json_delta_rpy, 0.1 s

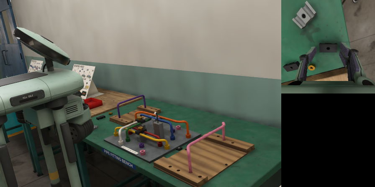R 436 429 27, 0 0 -100, -94 35 0, 71. Base. Camera -290 -1213 652, 58 77 -27, 77 -62 -13

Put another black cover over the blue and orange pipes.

{"arm": {"position": {"x": 0.3, "y": 0.1, "z": -2.6}}}
